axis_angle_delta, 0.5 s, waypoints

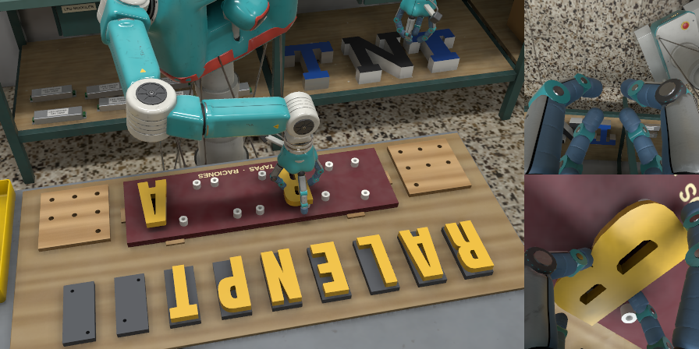R 489 -173 53, -3 4 -100, 52 85 2, 45, tips 0 -27 122, 75 0 122, 0 31 123, -75 0 122. L 412 301 186, 0 1 -100, 30 -95 -1, 26, tips 0 20 123, 20 0 123, 0 -20 123, -19 0 123. Base. Camera 1155 -894 1115, -50 47 -73, 68 73 0

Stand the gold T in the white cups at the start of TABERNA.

right position: 0.2 -1.4 3.3; rotation: -1.00 0.06 0.06 0.4; gripper: 4.3; thumb: 0.0 0.0 0.1; index: 2.1 0.0 -1.3; middle: 0.0 -0.2 0.0; ring: -2.1 0.0 -1.3
left position: 0.0 0.0 0.0; gripper: 2.6; thumb: 0.0 0.0 0.0; index: 0.0 0.0 0.0; middle: 0.0 0.0 0.0; ring: 0.1 0.0 0.0
base: 0.0 0.0 0.0
